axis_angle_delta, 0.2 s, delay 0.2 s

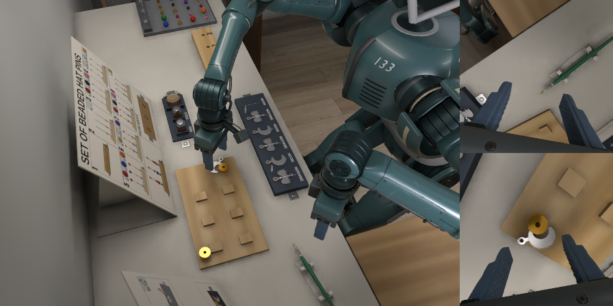R 510 35 50, 0 0 -100, 65 76 0, 62. L 346 320 131, 1 0 -100, 69 72 1, 60. Base. Camera 612 661 843, -14 -61 -78, -97 25 -3

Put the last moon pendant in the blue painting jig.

right position: -0.1 0.0 -2.9; rotation: 0.31 -0.30 -0.90 0.6
base: 0.0 0.0 0.0
